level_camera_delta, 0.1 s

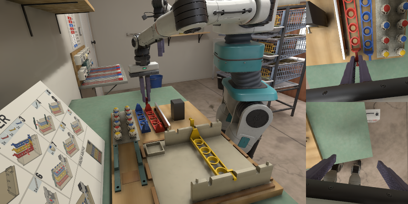R 39 150 1087, 0 100 0, 13 0 99, 128. L -55 318 789, 0 100 0, -96 0 -26, 11. Base. Camera 396, -3 39 92, 100 7 0

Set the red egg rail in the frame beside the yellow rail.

L500494500500500500489 B500500500
